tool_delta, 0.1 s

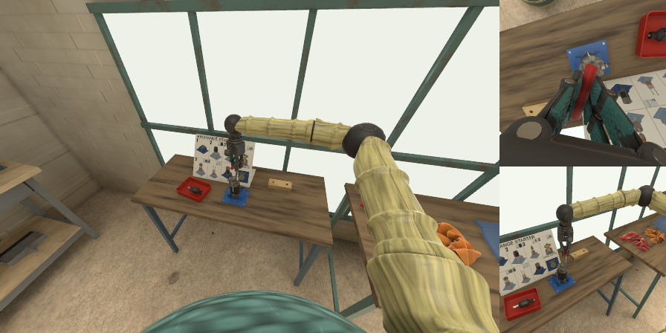R -67 558 672, 0 100 -1, -72 1 70, 14. Camera 827, 0 64 77, 100 0 0

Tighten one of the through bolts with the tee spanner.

R499501501499500550486
